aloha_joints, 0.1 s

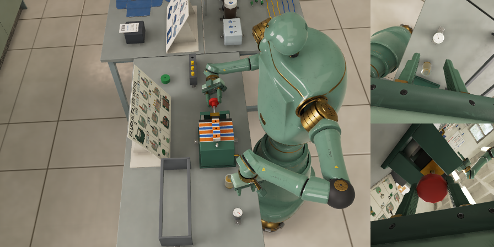R joints -15 18 15 103 143 -101 -32, 315 -207 101, 27 96 -3, -82 25 51, 50. L joints 128 75 -124 127 125 -100 -10, 368 339 239, 1 0 -100, 100 -1 1, 46. Torso joints 340. Base. Camera 668 910 1584, -10 -57 -81, -96 27 -7
[2.242, 1.313, -2.156, 2.223, 2.179, -1.746, -0.172, 0.41, -0.261, 0.319, 0.266, 1.797, 2.489, -1.771, -0.560, 0.46, 0.340, 0.000, 0.000, 0.000]

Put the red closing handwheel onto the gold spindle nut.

[2.242, 1.314, -2.156, 2.223, 2.179, -1.746, -0.172, 0.41, -0.256, 0.309, 0.257, 1.805, 2.472, -1.761, -0.558, 0.37, 0.340, 0.000, 0.000, 0.000]
